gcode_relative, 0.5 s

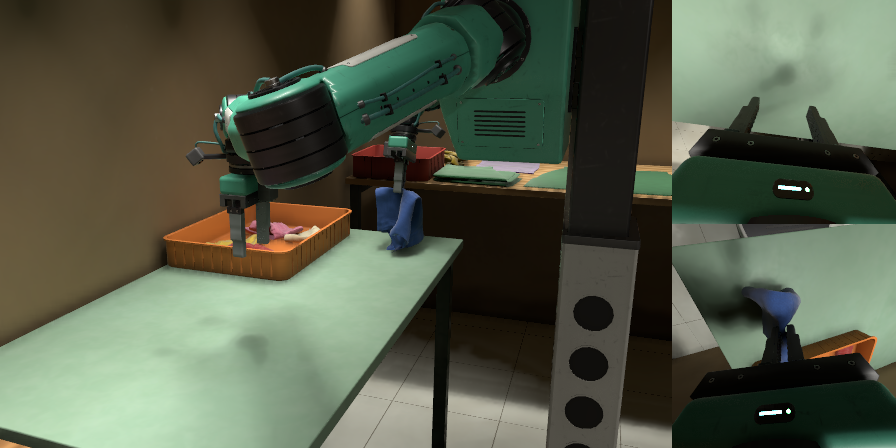R 343 -295 158, 0 29 -96, -3 96 29, 9. L 417 320 180, 1 0 -100, 0 -100 0, 70. Base. Camera -103 1239 489, 36 -90 -26, -93 -37 -1

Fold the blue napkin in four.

T1 G91 G1 X58.6 Y32.8 Z49.2 A4.6 B0.2 C-0.5 S7.1
